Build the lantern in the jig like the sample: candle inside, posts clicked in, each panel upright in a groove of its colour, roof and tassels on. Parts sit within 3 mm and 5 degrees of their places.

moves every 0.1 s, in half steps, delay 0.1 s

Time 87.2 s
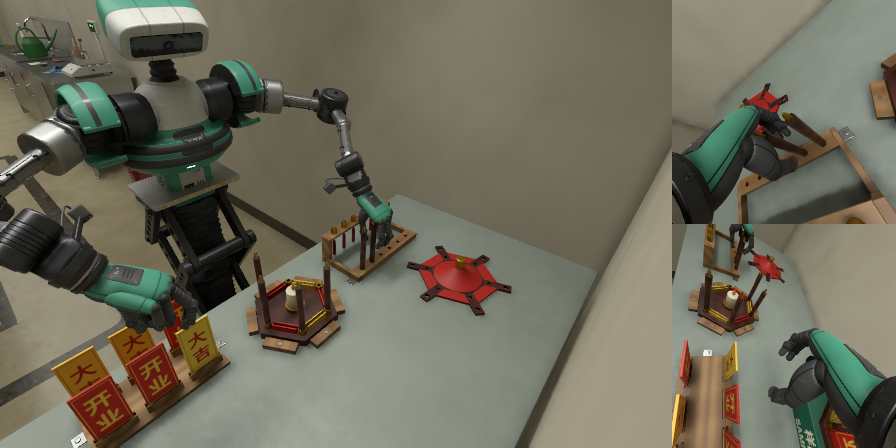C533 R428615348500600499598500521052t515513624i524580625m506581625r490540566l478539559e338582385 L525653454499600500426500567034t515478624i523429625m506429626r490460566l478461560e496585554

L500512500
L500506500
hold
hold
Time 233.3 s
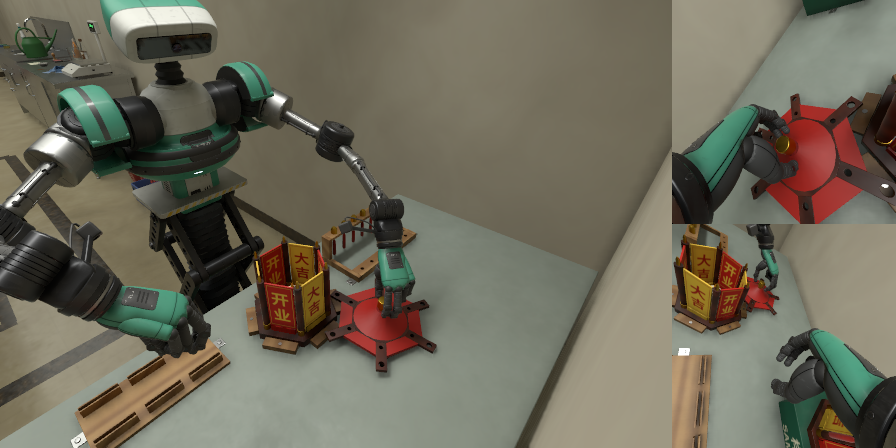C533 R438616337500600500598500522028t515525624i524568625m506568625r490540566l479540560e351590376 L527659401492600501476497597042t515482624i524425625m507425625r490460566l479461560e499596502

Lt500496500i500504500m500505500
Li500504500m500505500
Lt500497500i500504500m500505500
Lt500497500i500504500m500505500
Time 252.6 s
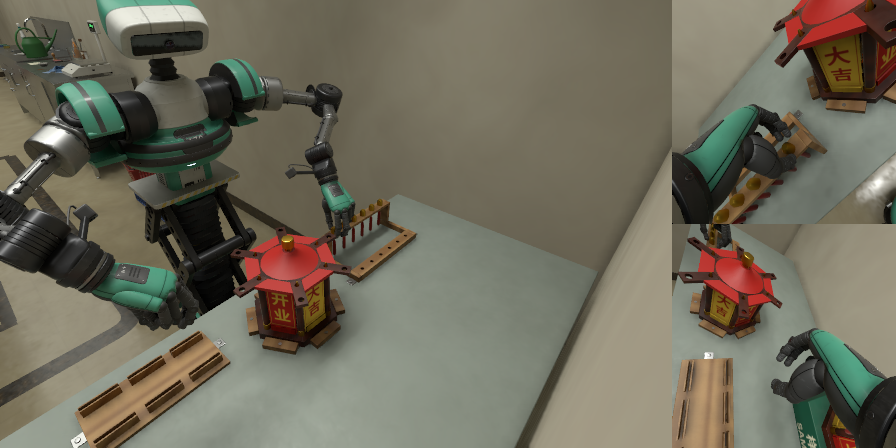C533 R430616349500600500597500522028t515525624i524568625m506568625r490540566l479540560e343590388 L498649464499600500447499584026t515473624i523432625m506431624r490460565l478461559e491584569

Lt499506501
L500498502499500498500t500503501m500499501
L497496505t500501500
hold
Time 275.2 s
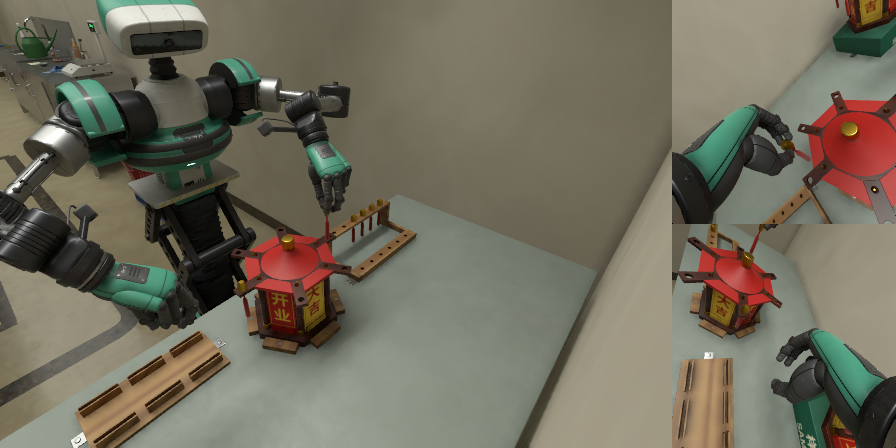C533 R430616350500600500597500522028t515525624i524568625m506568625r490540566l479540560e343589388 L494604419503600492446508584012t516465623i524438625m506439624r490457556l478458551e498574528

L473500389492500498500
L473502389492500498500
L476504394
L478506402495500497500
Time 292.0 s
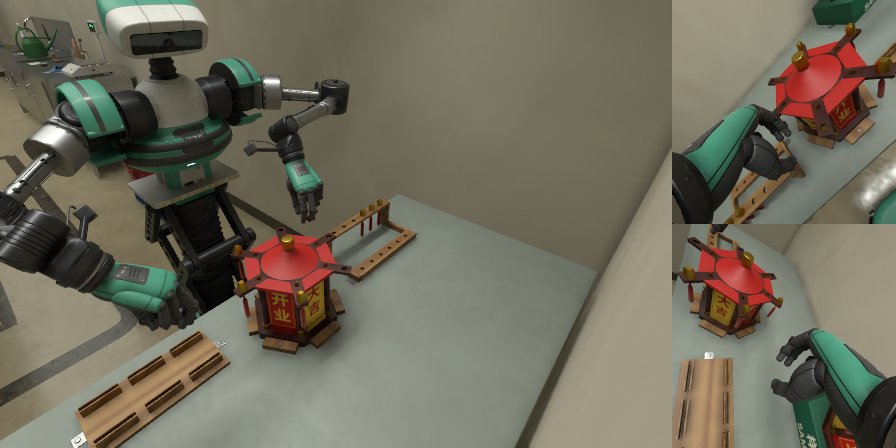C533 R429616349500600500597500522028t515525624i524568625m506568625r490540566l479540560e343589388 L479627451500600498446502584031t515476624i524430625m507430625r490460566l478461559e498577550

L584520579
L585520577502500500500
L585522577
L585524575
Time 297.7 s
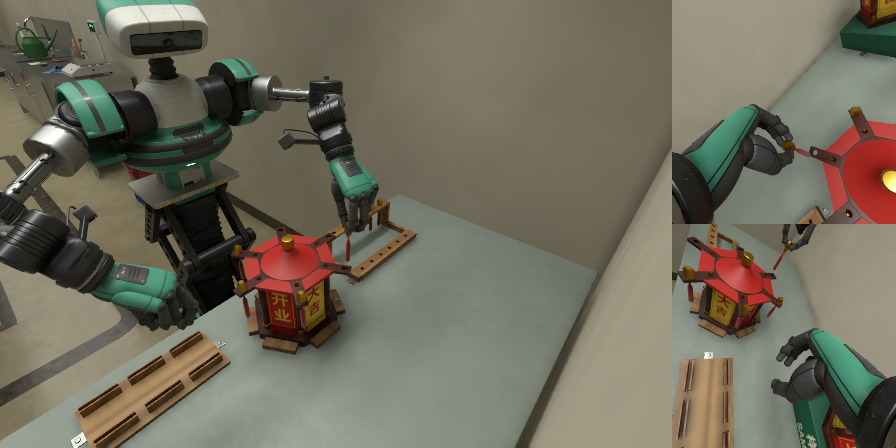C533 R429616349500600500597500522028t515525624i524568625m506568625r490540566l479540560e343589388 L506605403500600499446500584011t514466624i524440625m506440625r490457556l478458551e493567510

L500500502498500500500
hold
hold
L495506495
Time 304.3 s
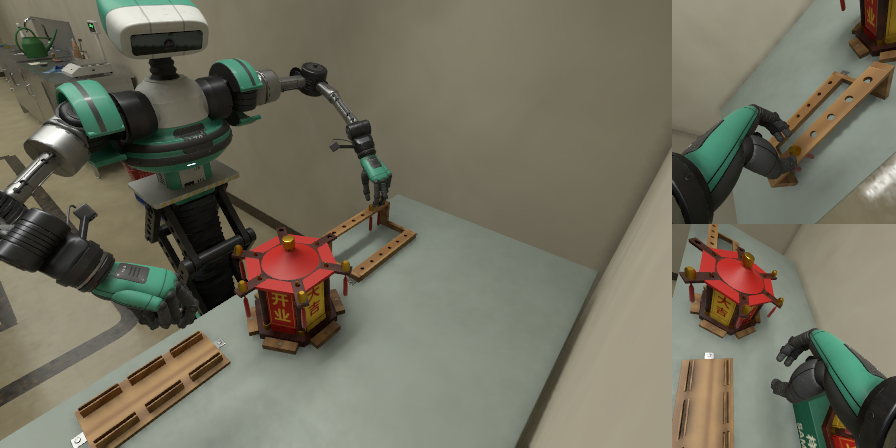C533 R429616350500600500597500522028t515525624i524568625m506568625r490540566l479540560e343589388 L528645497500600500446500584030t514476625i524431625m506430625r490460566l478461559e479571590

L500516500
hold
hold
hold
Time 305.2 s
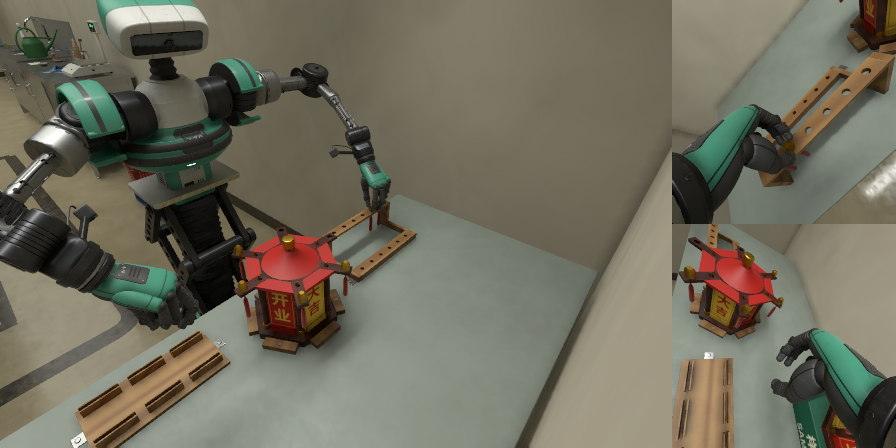C533 R430616349500600500597500522028t515525624i524568625m506568625r490540566l479540560e343589388 L527648497500600500446500584013t515468625i524439626m506439626r490460566l478461559e479572590

Lt502485494i498504497m500505496r500500497
Lt501487495i499507497m500507497l501499497
Lt501488496i499508498m499508497r500500497
Li499507498r500500497l500500498
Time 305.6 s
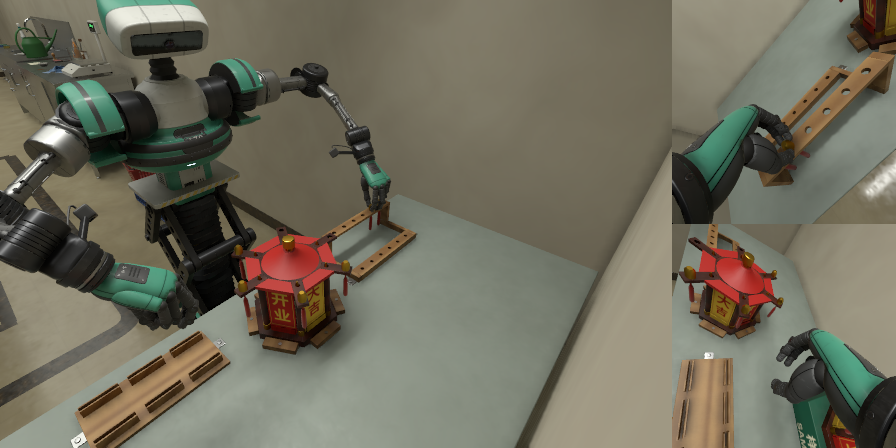C533 R430616350500600500597500522028t515525624i524568625m506568625r490540566l479540560e343589388 L527648497500600500446500584011t515465624i524439625m507439625r490460563l479460557e479572590

Ll500500498
L500498500t501487496m500506498r500500497l500500498
L500490500
L500480500r500499497l500499498
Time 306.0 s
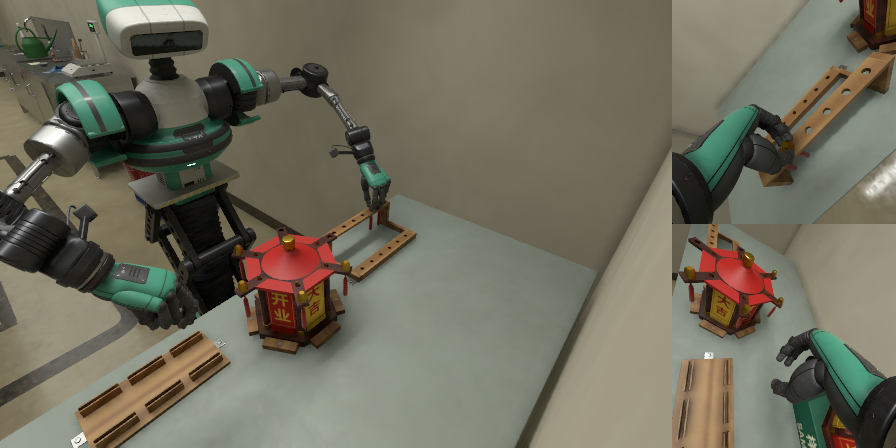C533 R430616349500600500597500522028t515525624i524568625m506568625r490540566l479540560e343589388 L527648497500600500446500584011t515466624i524439625m506440625r491460560l479460554e479572590

L500470500
L498460500
L499450498r499499498l500499498
L499444498
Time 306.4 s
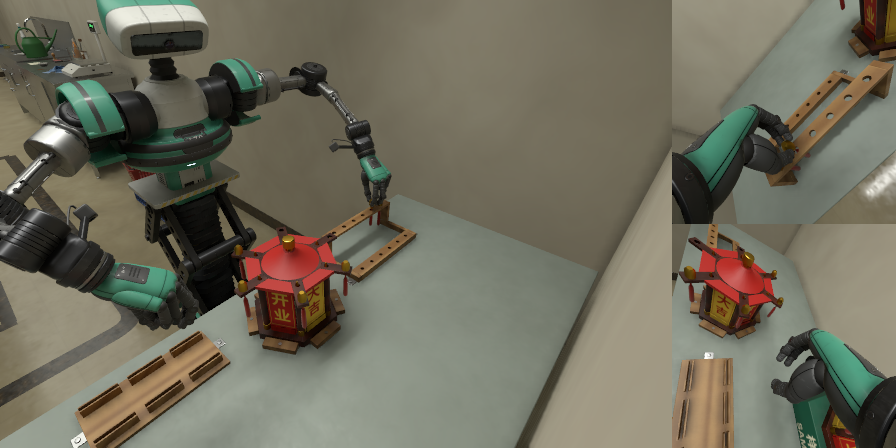C533 R430616349500600500597500522028t515525624i524568625m506568625r490540566l479540560e343589388 L527643497500600500446500584011t515465624i524439625m506439625r491459558l479459553e478571591

L500438498
L500436498r500498499
L497442497
L491450494
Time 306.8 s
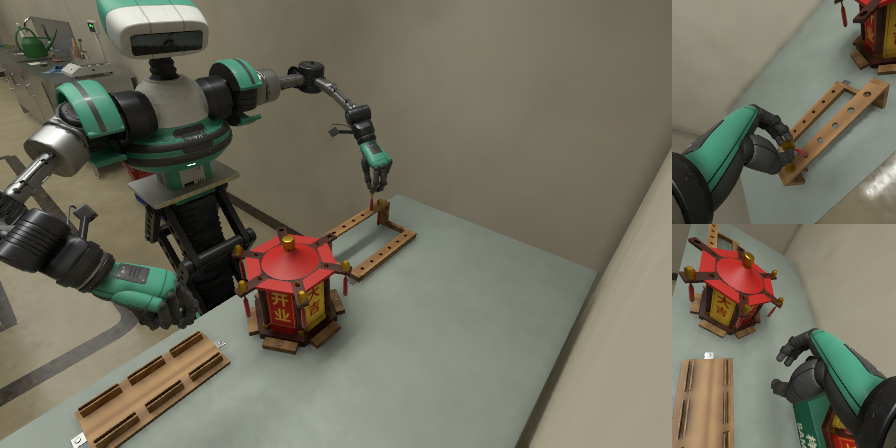C533 R430616349500600500597500522028t515525624i524568625m506568625r490540566l479540560e343589388 L527630497500600500446501584011t515465624i524439625m506439625r490458556l478458551e477569592

L478454480
L459458464
L439462445
L425464433498500500500
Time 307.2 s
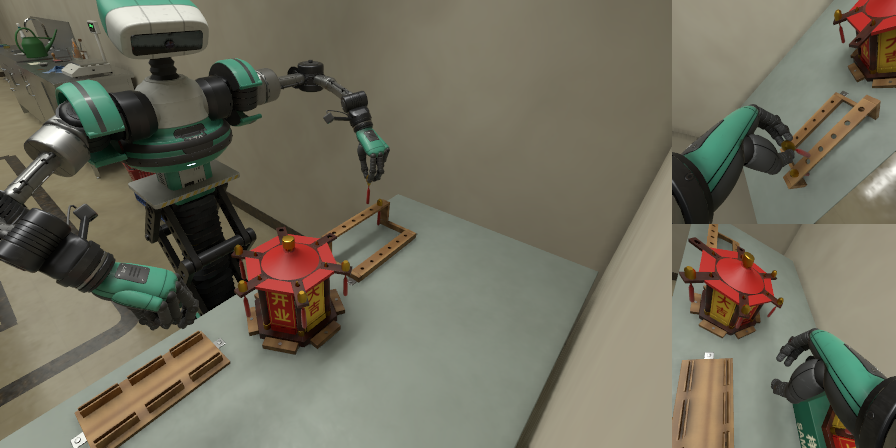C533 R430616350500600500597500522028t515525624i524568625m506568625r490540566l479540560e343589388 L523620493500600500446500584011t515465624i524439625m506439625r490457556l478458551e477569592

L418468427
L417472425498500501500
L415476425e546500443
L415478425498500501500
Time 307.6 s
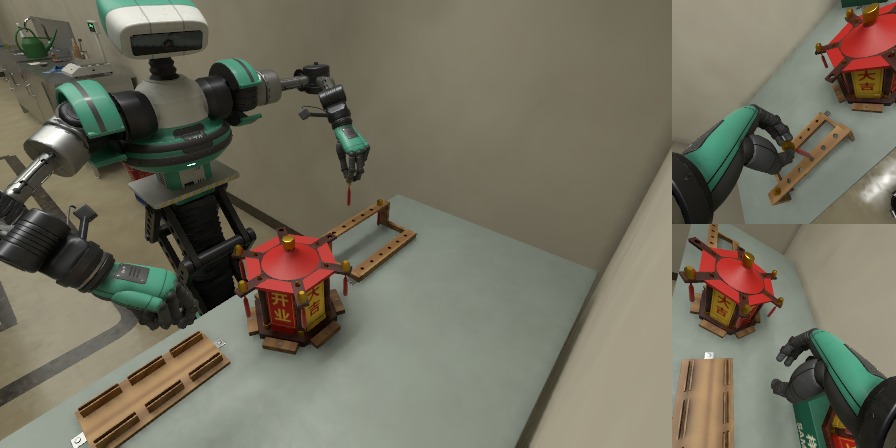C533 R429616349500600500597500522028t515525624i524568625m506568625r490540566l479540560e343589388 L506613478500600498446502584011t515465624i524439625m506439625r490457556l478458551e484570584

L417478425
L415482425
L415482425498500500500
L415482425e535494393
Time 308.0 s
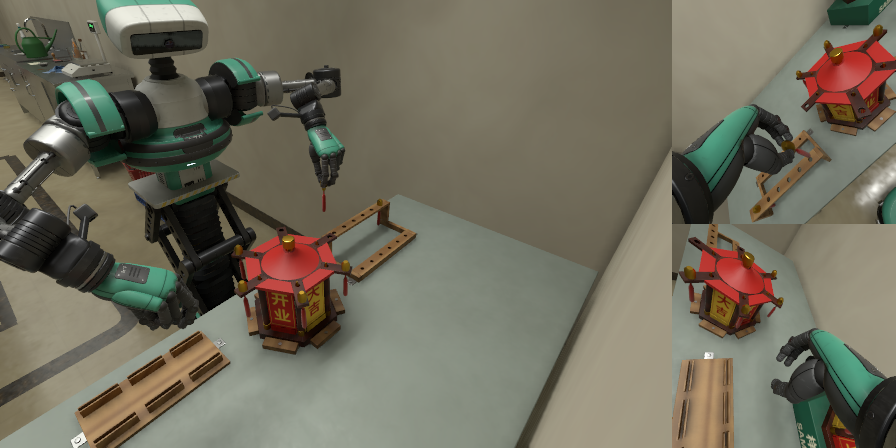C533 R430616350500600500597500522028t515525624i524568625m506568625r490540566l479540560e343589388 L489609463500600498446502584011t515465624i524439625m506439625r490457556l478458551e493570568

L418482427498500500500e526488389
L425484433
L442490447498500501500
L461494466
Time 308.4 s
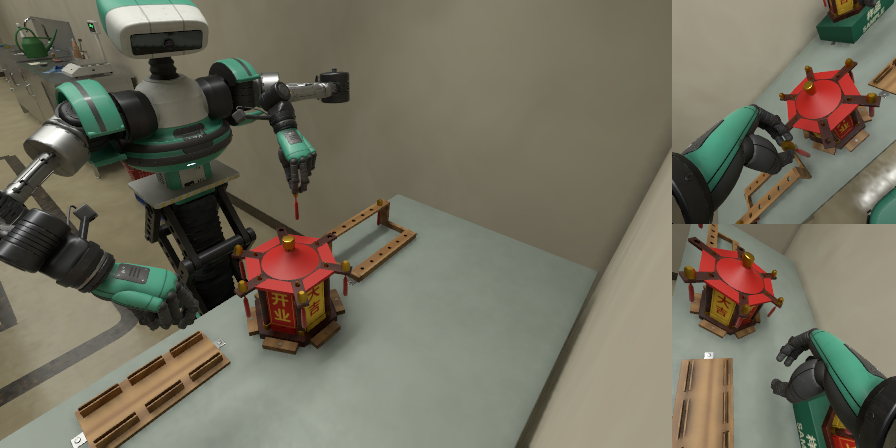C533 R430616349500600500597500522028t515525624i524568625m506568625r490540566l479540560e343589388 L472606447500600497446503584011t515465624i524439625m506439625r490457556l478458551e499568545

L481496485t500488496m500507497
hold
L500498500
hold
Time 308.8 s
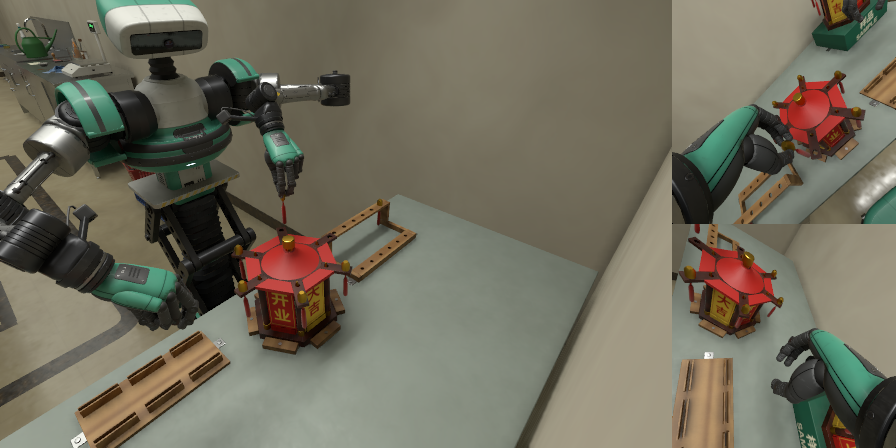C533 R430616349500600500597500522028t515525624i524568625m506568625r490540566l479540560e343589388 L466605443500600496446503584011t515465624i524439625m506439625r490457556l478458551e499568538

L499500498
L492504492
L487508485
L489510485
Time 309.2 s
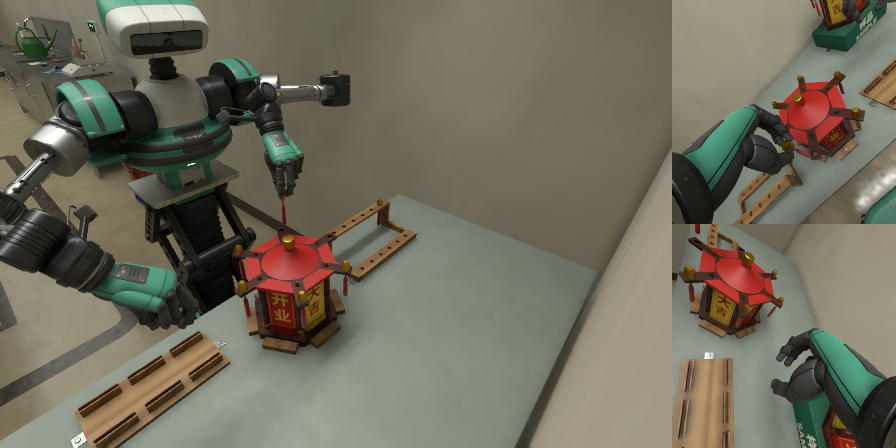C533 R430616349500600500597500522028t515525624i524568625m506568625r490540566l479540560e343589388 L466605442500600496446504584011t515465624i524439625m506439625r490457556l478458551e499568537

L494512490
L499510498
L500510500
L500510502
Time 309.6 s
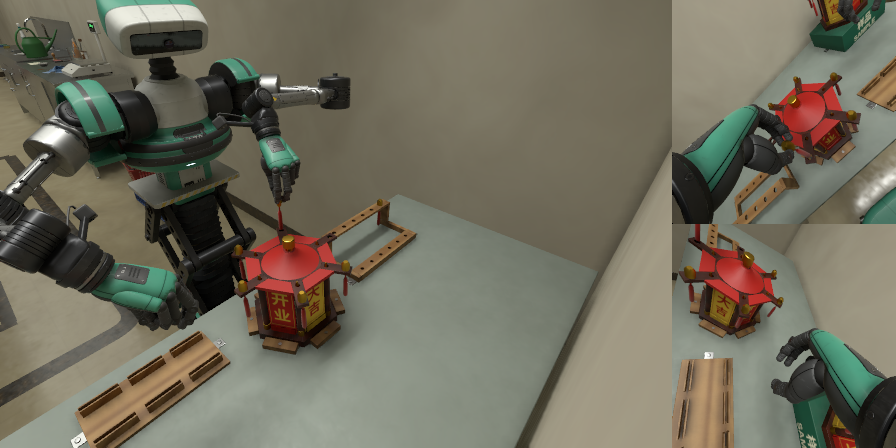C533 R429616349500600500597500522028t515525624i524568625m506568625r490540566l479540560e343589388 L464608440500600496446503584011t515465624i524439625m506439625r490457556l478458551e499569534

L500512502
L500508500
hold
hold
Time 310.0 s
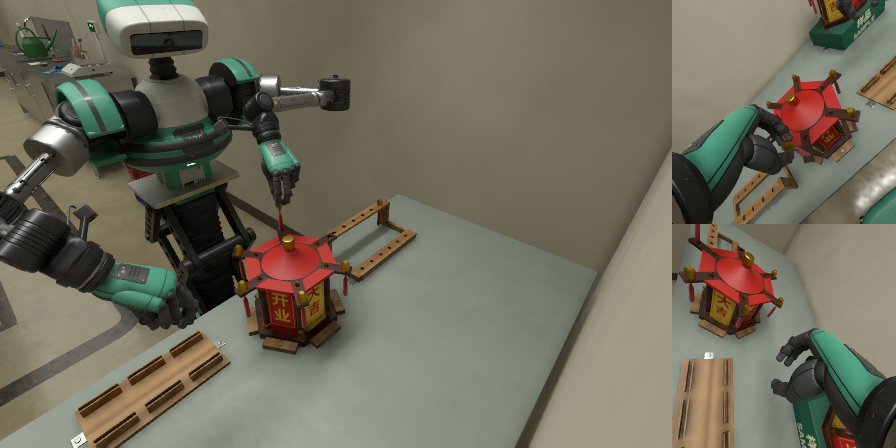C533 R430616349500600500597500522028t515525624i524568625m506568625r490540566l479540560e343589388 L464610440500600496446503584011t515465624i524439625m506439625r490457556l478458551e499570534

hold
L500510500
L498522500500500498500
L498536500
L498546500e500514500
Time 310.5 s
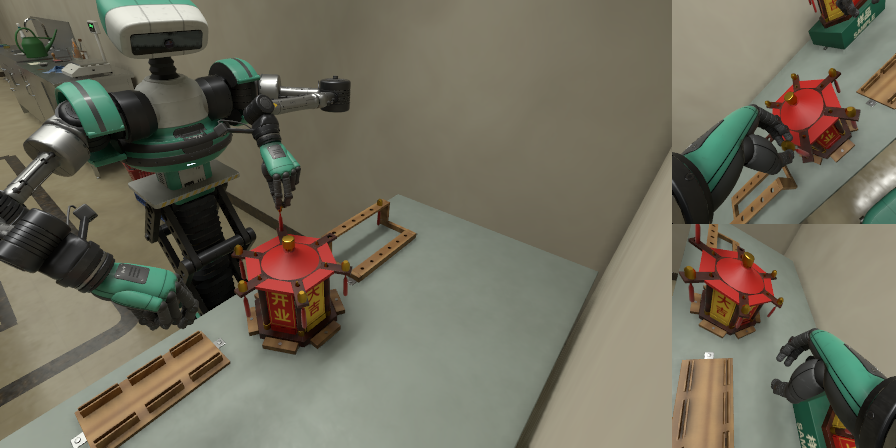C533 R429616349500600500597500522028t515525624i524568625m506568625r490540566l479540560e343589388 L464612440500600496446504584011t515465624i524439625m506439625r490457556l478458551e499571534

L500552502498500500500e499520506
L500552502t502488497e499522506
L500544502e498518501
L500536502
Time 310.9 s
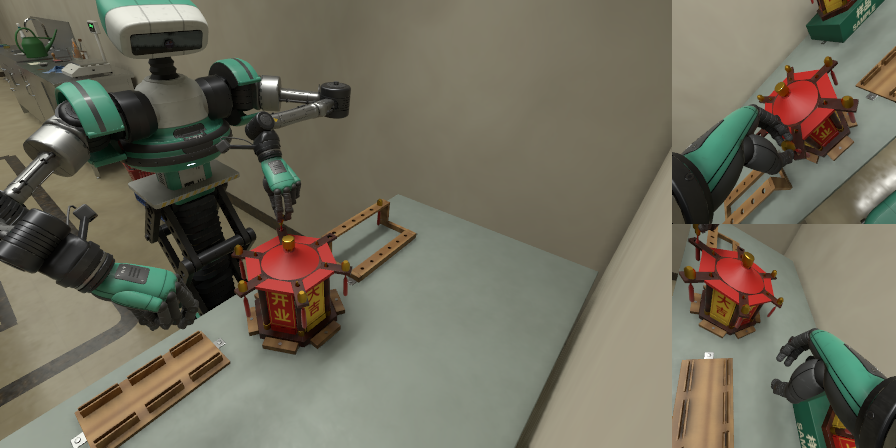C533 R430616349500600500597500522028t515525624i524568625m506568625r490540566l479540560e343589388 L464622440501600495446504584011t515466624i524439625m506439625r490457556l478458551e499575534

L500524500500500498500
L500514500
hold
hold
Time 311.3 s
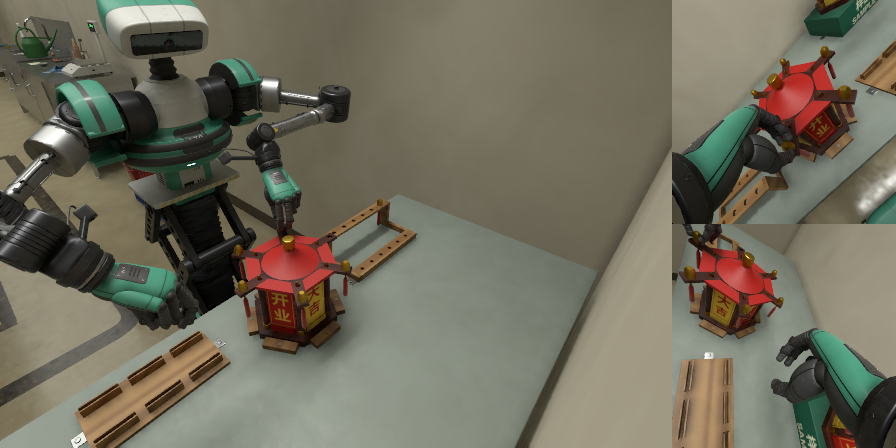C533 R430616349500600500597500522028t515525624i524568625m506568625r490540566l479540560e343589388 L464628440501600495446505584011t515466624i524439625m506440625r490457556l478458551e499578534

L500500500
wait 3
Lt500494498i499503499m500503498
Lt500499500i500501500m500501500
Lt500501500i500499500m500499500
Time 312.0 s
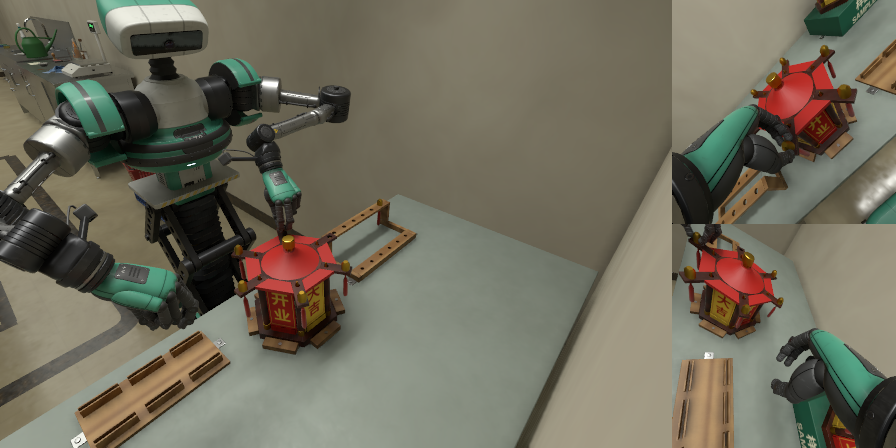C533 R429616349500600500597500522028t515525624i524568625m506568625r490540566l479540560e343589388 L464628440501600495446505584012t515466624i524439625m506439625r490457556l478458551e499578534

Lt500501500i500498500m500498500
Lt500502500i500497500m500498500
Lt500503500i500497500m500497500
Lt500508500i500492500m500493500r500502504l500501503
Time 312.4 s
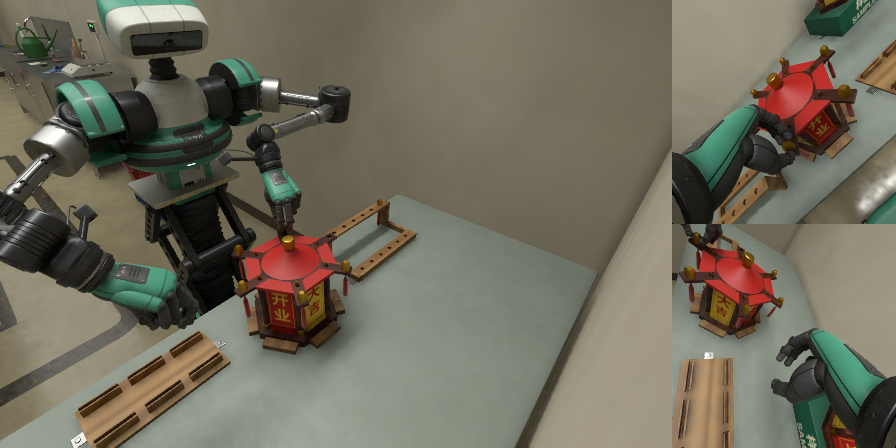C533 R430616349500600500597500522028t515525624i524568625m506568625r490540566l479540560e343589388 L464628440501600495446505584016t515468625i524437625m506437625r490457556l478458551e499578534

Li500494500
Li500496500r500502507l501502506
hold
Ll500500503
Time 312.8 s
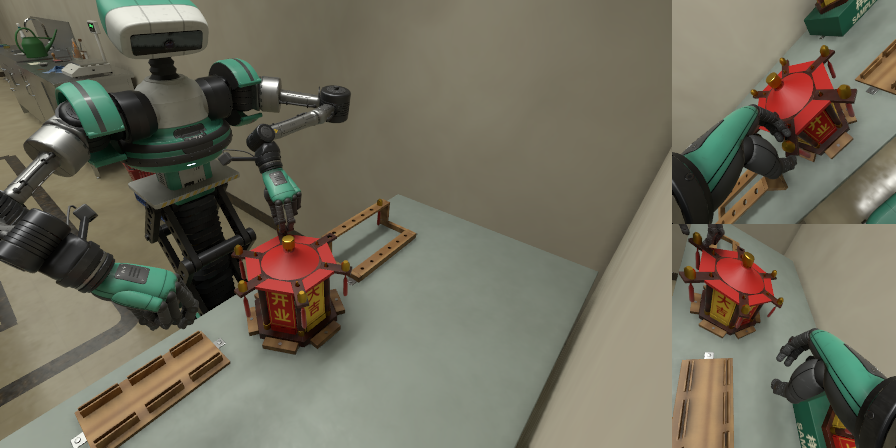C533 R430616349500600500597500522028t515525624i524568625m506568625r490540566l479540560e343589388 L464628440501600495446505584030t515476625i524430625m506431625r490459561l479460555e499578534

Lr500500502l500500502
L500490500r500500502l500500502
L500472500r500500502
L501464502r500500502
L506472508l500501501
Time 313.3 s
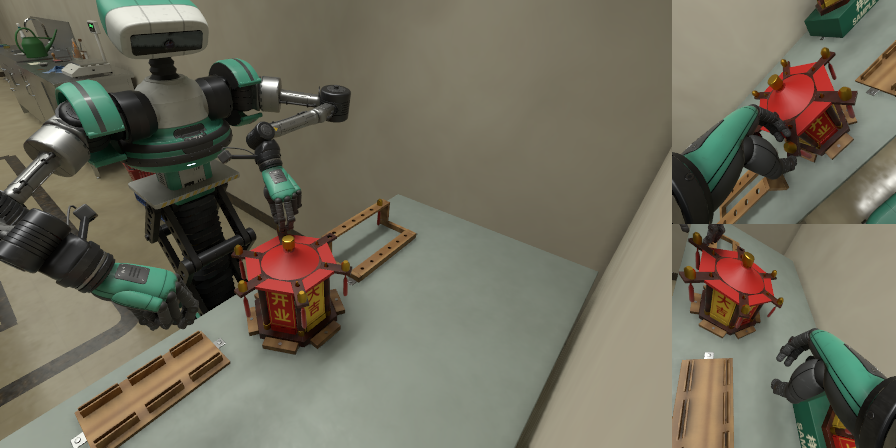C533 R430616349500600500597500522028t515525624i524568625m506568625r490540566l479540560e343589388 L464626440501600495446505584030t515476625i524430625m506430625r490459565l479460559e499577534

L520484521
L539492536
L558500553
L571506566e488488604
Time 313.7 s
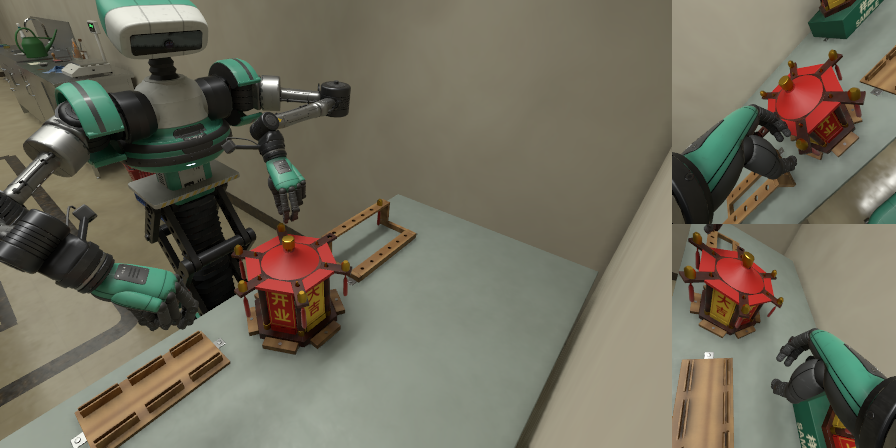C533 R429616349500600500597500522028t515525624i524568625m506568625r490540566l479540560e343589388 L468622444502600495446505584030t515476625i524430625m506430625r490459566l478461560e499575541

L577508574502500500500
L579510574
L579514574
L579514574502500500500
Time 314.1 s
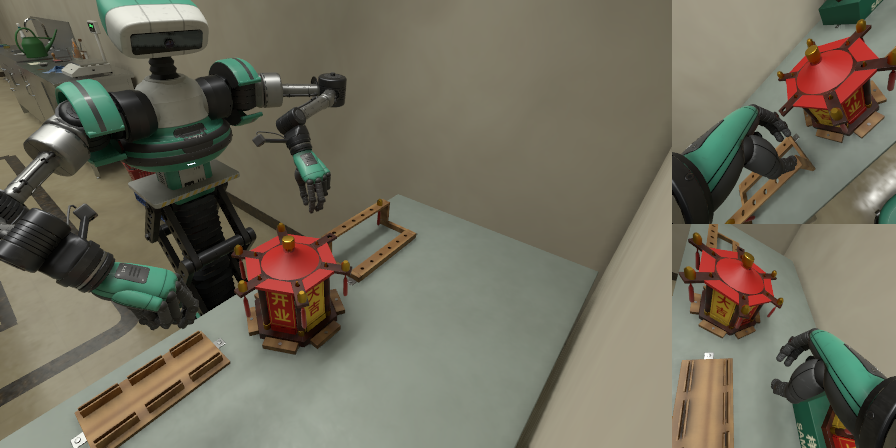C533 R430616350500600500597500522028t515525624i524568625m506568625r490540566l479540560e343589388 L484623458501600496446504584030t515476625i524430625m506430625r490459566l478461560e495573563

L580516572
L580518572502500500500
L580520572504500501500
L580520572
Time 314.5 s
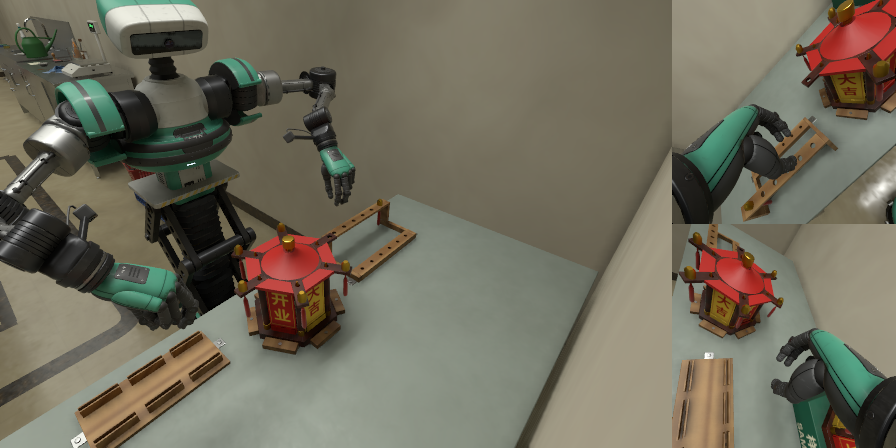C533 R429616349500600500597500522028t515525624i524568625m506568625r490540566l479540560e343589388 L500627473501600497446503584030t515476625i524430625m506430625r490459566l478461560e486572581

L578522572
L578524572502500500500
L578526572
L578530572
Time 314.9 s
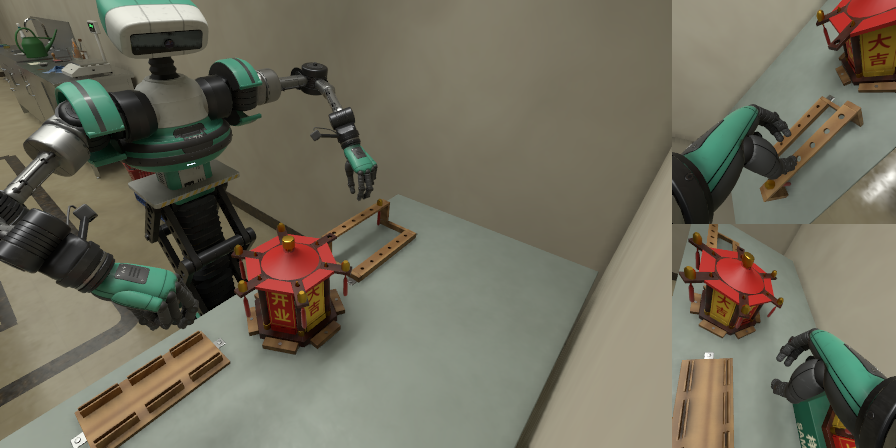C533 R429616349500600500597500522028t515525624i524568625m506568625r490540566l479540560e343589388 L517632488500600499446501584030t515476625i524430625m506430625r490459566l478461560e479570590

L571534566
L562538558
L546542542502500499500
L524542522
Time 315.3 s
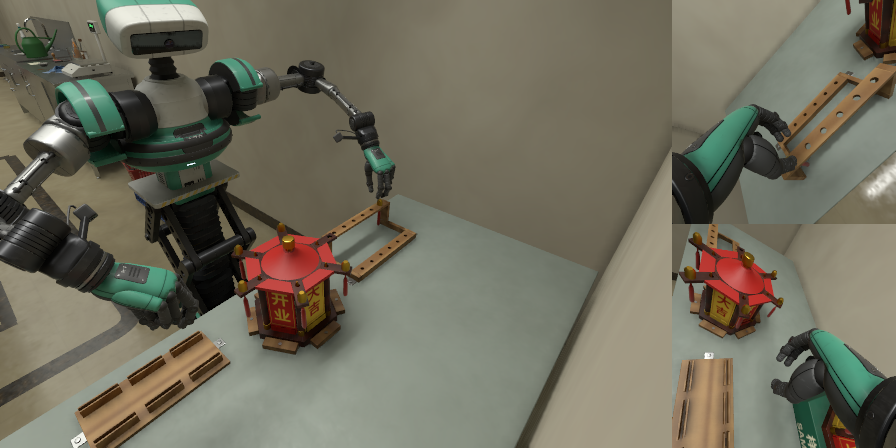C533 R430616350500600500597500522028t515525624i524568625m506568625r490540566l479540560e343589388 L532639502500600499446501584030t515476625i524430625m506430625r490459566l478461560e477569592

L506540508
L502532500
L500520500
L498508500
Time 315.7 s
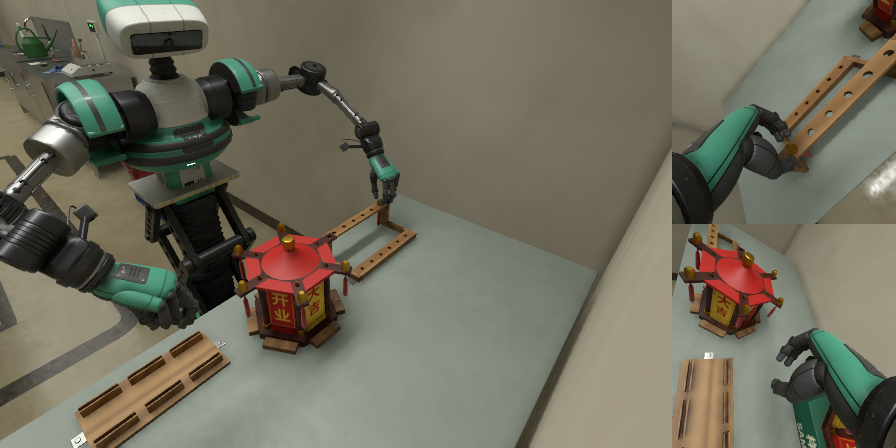C533 R430616349500600500597500522028t515525624i524568625m506568625r490540566l479540560e343589388 L535647505501600500446500584030t515476625i524430625m506430625r490459566l478461560e478570591

hold
hold
L500500500
L500500502t500494500i500505500m500505500
L497500503t500488500i500510500m500511500
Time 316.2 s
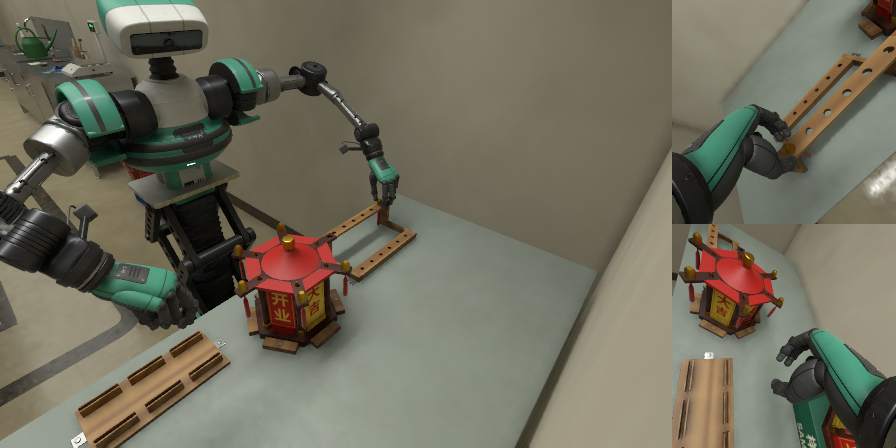C533 R429616349500600500597500522028t515525624i524568625m506568625r490540566l479540560e343589388 L535648505501600500446500584030t515476625i524430625m506430625r490459566l478461560e478570591

L495500503t500488500i500511500m500512500
Lt501497499i500501500m500501500
Lt501493497i499502499m500502498r500500498l501499498
Lt501488495i499503498m500504497r500500497
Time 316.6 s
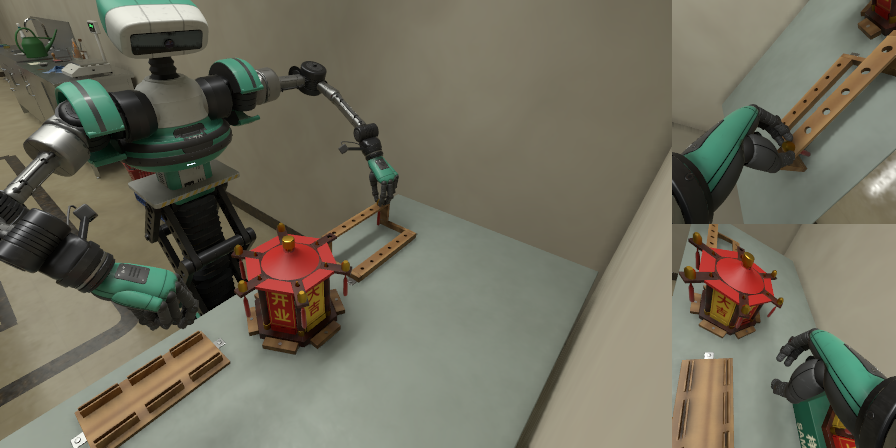C533 R429616350500600500597500522028t515525624i524568625m506568625r490540566l479540560e343589388 L535648505501600500446500584014t515468625i524439626m506439626r490459566l478461560e478570591

Li499506498l501499497
Lt501490497m500505498r500500497
Lt501491498m500506498r500500497l500500498
Lt501494499i499504499m500504499r500500497l500500498
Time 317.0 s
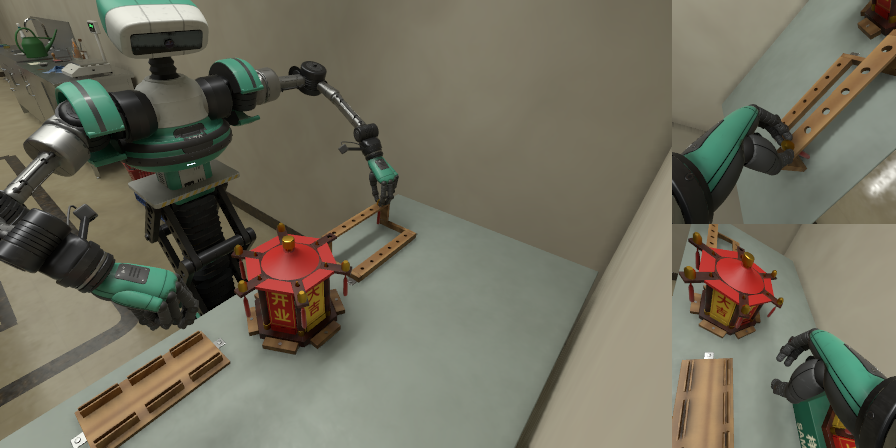C533 R430616349500600500597500522028t515525624i524568625m506568625r490540566l479540560e343589388 L535649505501600500446500584012t515465623i524438625m506438625r490459563l479460557e478570591

Lr500500497l500500498
L500494500t501493498l500499498
L500486500r500499497l500499498
L500474498
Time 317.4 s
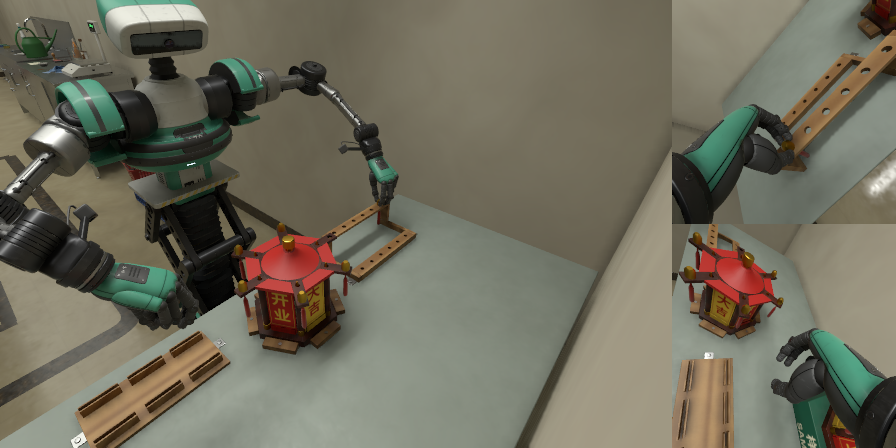C533 R430616349500600500597500522028t515525624i524568625m506568625r490540566l479540560e343589388 L535648505501600500446500584012t515466624i524439625m507439625r490459560l479460554e478570591

L499464498r500499498l500499498
L499454496
L499448496r499499498l500499498
L501440496
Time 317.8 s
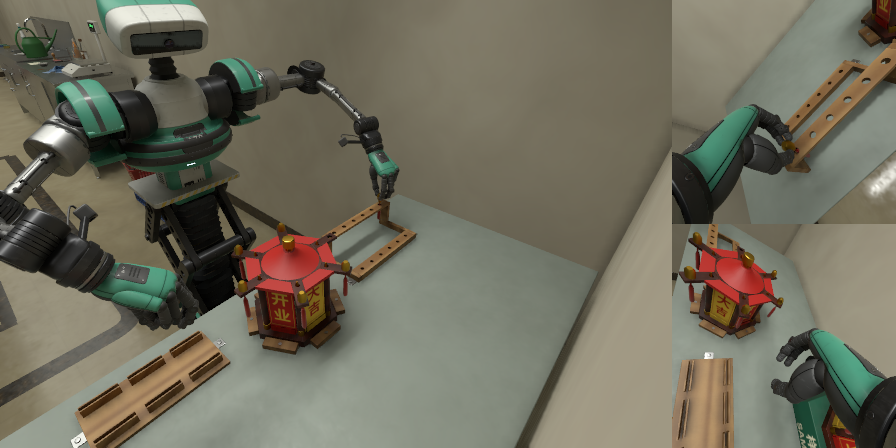C533 R430616349500600500597500522028t515525624i524568625m506568625r490540566l479540560e343589388 L535641505501600500446500584012t515466624i524439625m507439625r490458557l478459552e476569593

L501436496e496500507
L499438494e497502503
L497446493e500502502
L492452484
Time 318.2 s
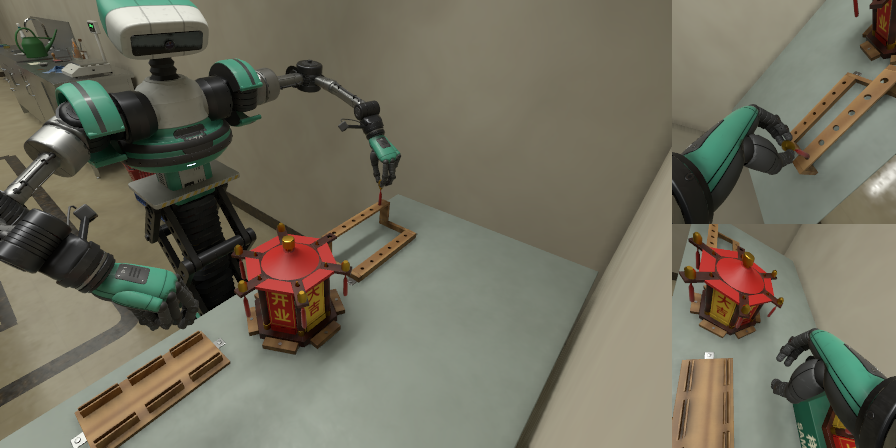C533 R429616350500600500597500522028t515525624i524568625m506568625r490540566l479540560e343590388 L535629504501600500446500584012t515466624i524438625m507439625r490458556l478458551e475569594

L481458467498500501500
L468460443
L459462423498500501500
L454466409498500501500
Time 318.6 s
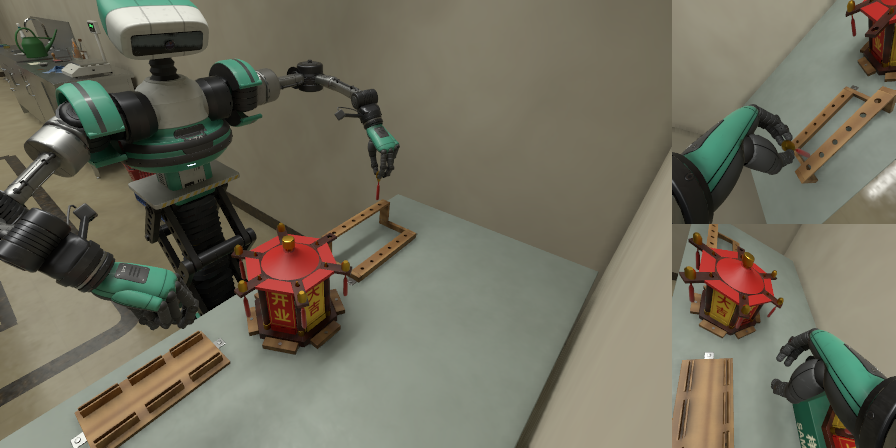C533 R429616350500600500597500522028t515525624i524568625m506568625r490540566l479540560e343590388 L531619497500600499446501584012t515466624i524438625m507439625r490458556l478458551e477569592

L451470404496500501500
L449472404e546500445
L448474406496500501500e543494438
L449476404496500501500e543494432
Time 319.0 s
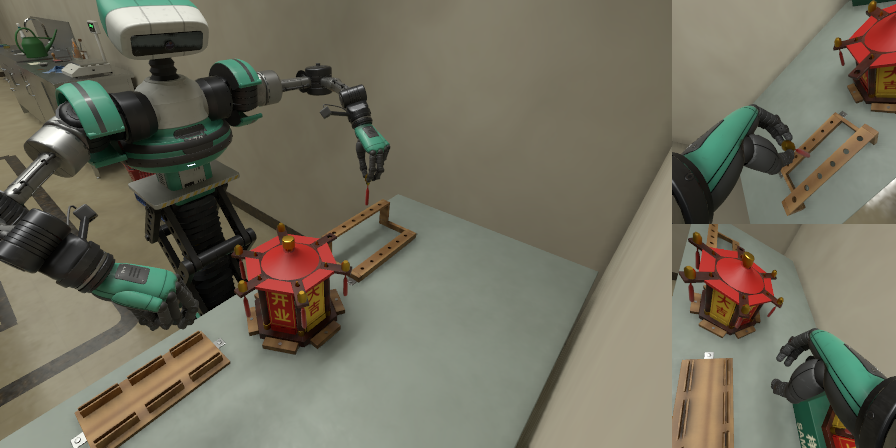C533 R430616349500600500597500522028t515525624i524568625m506568625r490540566l479540560e343590388 L521613478499600497446502584012t515466624i524438625m507439625r490458556l478458551e486570582

L449482404496500501500e541498423
L449480404496500501500e537498422
L449480404494500501500
L450484406
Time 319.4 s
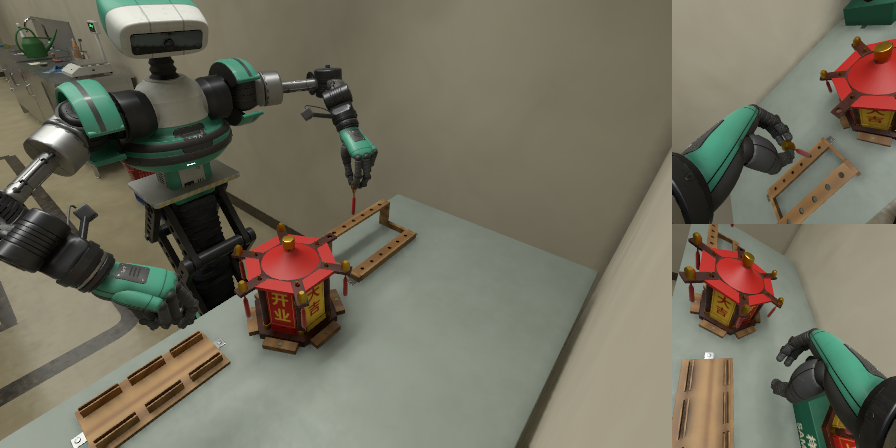C533 R430616349500600500597500522028t515525624i524568625m506568625r490540566l479540560e343589388 L510608457499600494446504584012t515466624i524438625m507439625r490458556l478458551e494569566

L451484410
L458486424498500500500
L470490446
L483492469
